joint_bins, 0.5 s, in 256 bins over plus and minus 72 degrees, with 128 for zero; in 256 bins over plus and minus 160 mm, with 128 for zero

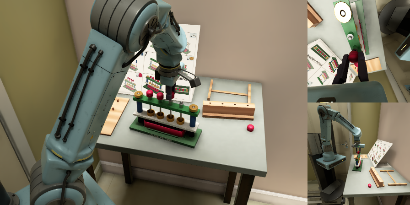R joints 23 25 44 112 -39 61 -97, 494 86 174, 0 0 -100, -92 -40 0, 22. Torso joints 524. Base. Camera -27 -457 736, 50 60 -62, 75 -66 -3

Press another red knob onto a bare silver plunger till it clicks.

127 130 127 129 127 126 131 35 128 128 128 128
